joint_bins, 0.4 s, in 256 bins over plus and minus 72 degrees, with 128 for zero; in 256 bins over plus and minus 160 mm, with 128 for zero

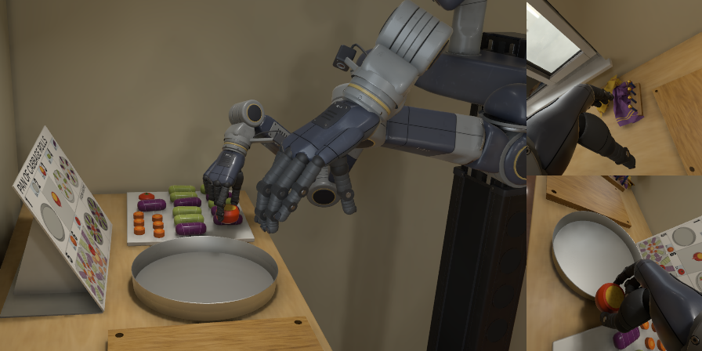R joints 75 33 -53 111 60 -99 -35, 409 -288 104, 0 0 -100, 75 66 0, 30, tips 15 16 124, 15 78 125, 6 44 63, -10 41 57, -21 41 51. L joints -7 105 62 66 -60 -101 -51, 580 379 387, 0 0 -100, -100 0 0, 96, tips 15 12 123, 21 -106 124, 4 -106 125, -13 -107 122, -28 -104 102. Torso joints 551. Base. Camera 945 1009 675, -41 -85 -32, -91 42 5

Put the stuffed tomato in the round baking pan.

92 142 125 107 130 144 129 40 128 128 128 128 128 128 128 128 128 128 129 127 128 129 127 128 128 128 128 128 128 128 255 128 128 128 128 128 128 128 128 128 128 128 128 128 128 128 128 128 128 128
